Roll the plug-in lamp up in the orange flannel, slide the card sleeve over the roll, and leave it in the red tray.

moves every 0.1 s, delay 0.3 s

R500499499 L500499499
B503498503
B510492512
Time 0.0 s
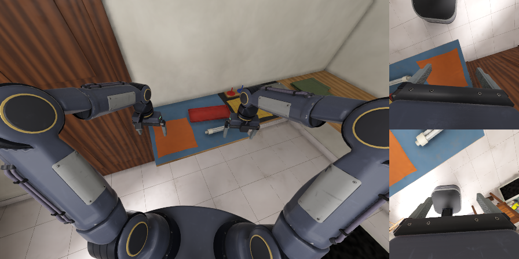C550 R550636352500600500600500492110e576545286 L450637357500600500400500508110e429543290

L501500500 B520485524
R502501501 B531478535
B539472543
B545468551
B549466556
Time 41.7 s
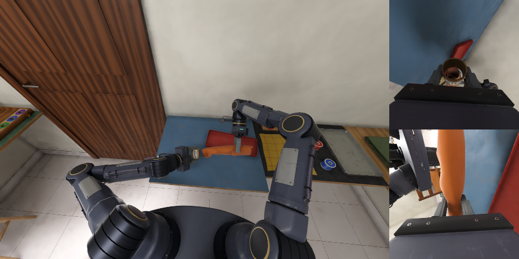C550 R554661348492567426507574566032e583590324 L502667348563551558492430571053e388645306

hold
L501500499
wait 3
L503500501500499503500
L506501503500498505500
L508502503500497504500
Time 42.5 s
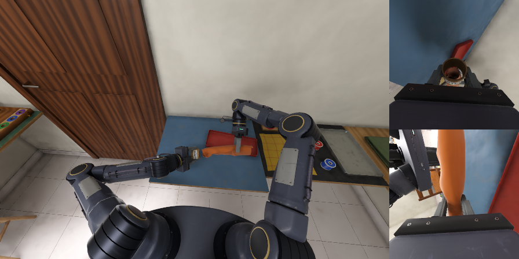C550 R554661348492567426507574566032e583590324 L502667348563551558492430571053e388645306

L508502501500497503500
L508502499500495500500e515514509
L507502497499494498500e514521504
L505502496499494497500
L503501496500494496500
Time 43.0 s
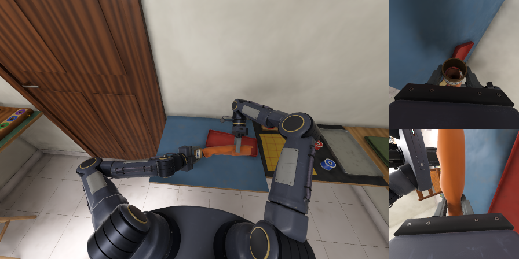C550 R554661348492567426507574566032e583590323 L506668350557554562491430570053e395647314

L503500496500495496500e515545481
L503499497500495496500e529575461
L501500499499496497500e530564462
L499500500
hold
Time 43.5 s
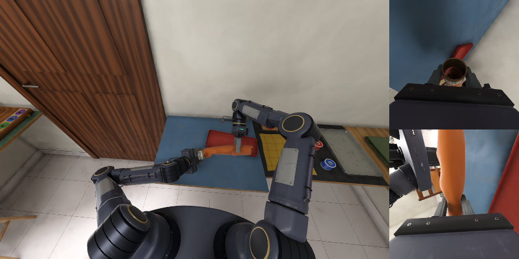C550 R554661348492567426507574566032e583590323 L508669348554552566480431570053e405669306

hold
hold
R500505493501505504500 L502500499501501501500
R500510486501509508500 L503500500501502501500e496493507
R501512485501510509500 L503500500501502501500e493488510
R499510488500508509500 L502499500501502501500e494487510
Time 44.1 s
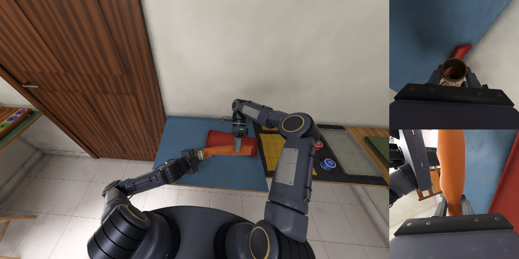C550 R554662347491567426507574567032e585590323 L508669348554552567478432570053e409676301

R499506492500505506500 L501499500
L501500500500501500500
hold
hold
R500500499 L500498499
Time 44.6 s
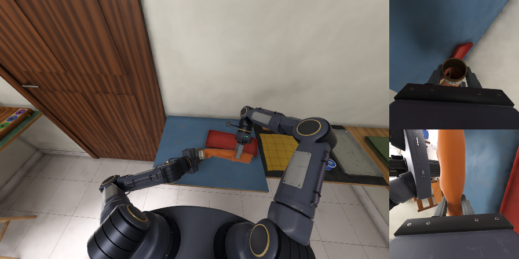C550 R554667342472565429506575566032e593591318 L509669349555552566482431570053e406671305

R499502498501501502500 L500496502501503499500e492491501
R498504498501501503500 L501494504501506497500e484484501
R498501501501499501500 L501493503501507496500e482481502
R499496505500497498500 L502493501501507496500e484482502
R501492507500495496500 L503494499501505498500e491486504
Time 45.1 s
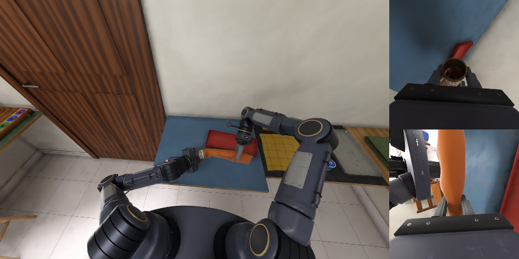C550 R554668341471565430505574567032e594591318 L510668350559550563484430570053e403668305

R502491508500494495500 L505495498500504500500e498490507
R502491507500494494500 L508496498500503502500
R500490506499494493500 L510496499501502504500
R500490505499495493500 L511497500500500504500e513486522
R500491505500496494500 L511497501500499504500e513480525
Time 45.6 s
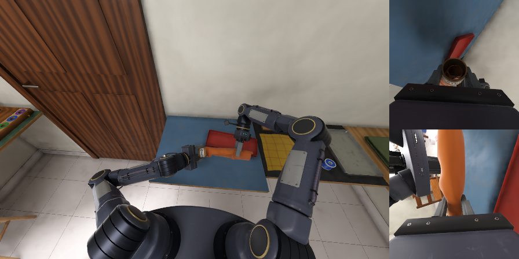C550 R554665345482567428505574567032e588591321 L512665350565548558489430571053e400661309

R500494503500497496500 L508498500500499503500e509484518
hold
L500499499
hold
hold
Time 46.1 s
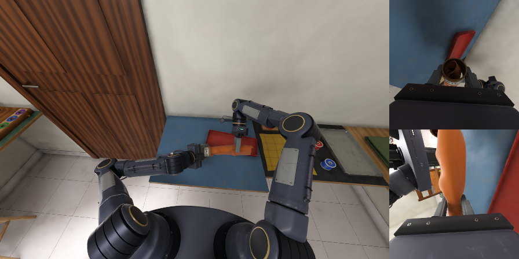C550 R554661348492567426507574567032e583590323 L516665351562552558492430571053e405655318

R500503496500503503500 L499502497500499499500
R500506492500505506500 L499504494500497497500
R501506492501506506500 L503504494500496496500e505512496
R500504494501505505500 L507502496500497497500e507505503
R499502496501504504500 L508499498e507497508
L506498500e505492509
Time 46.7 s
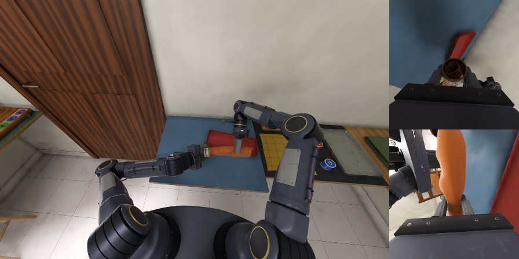C550 R554663346485566427506575566032e587590322 L516666349562550560488430571053e405658316

R500499499500501501500 L503498500e503493506
hold
hold
hold
hold
